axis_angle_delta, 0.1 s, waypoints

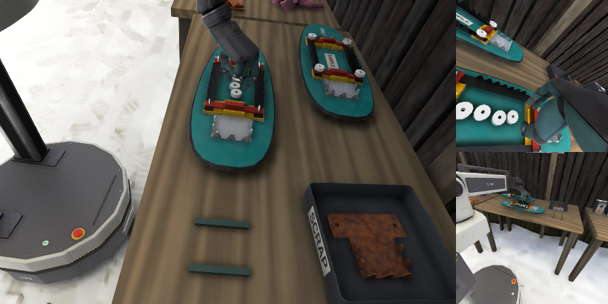R 711 -39 947, 0 -3 -100, 92 -40 1, 35, tips 15 23 122, 24 72 123, 6 72 123, -8 31 78, -18 32 70. Base. Camera 705 -640 1338, 1 68 -73, 99 10 10

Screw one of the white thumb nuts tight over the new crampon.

position: 0.1 1.4 -0.6; rotation: 0.05 0.02 1.00 19.0; gripper: 3.5; thumb: 0.0 0.0 0.0; middle: 0.0 0.0 0.0; ring: 0.0 0.0 0.0; little: 0.0 0.0 0.1
base: 0.0 0.0 0.0
